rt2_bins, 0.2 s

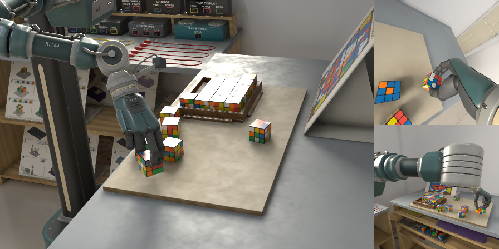R 474 -484 79, 0 0 -100, 78 -63 0, 38, tips 15 20 124, 23 73 125, 7 73 125, -10 40 60, -21 40 54. Base. Camera 942 -1360 657, -35 82 -46, 93 36 -6

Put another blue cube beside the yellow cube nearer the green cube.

0 128 133 148 128 128 136 194 128 128 128 128 128 128 128 128 128 128 128 128 128 129 126 128 128 128
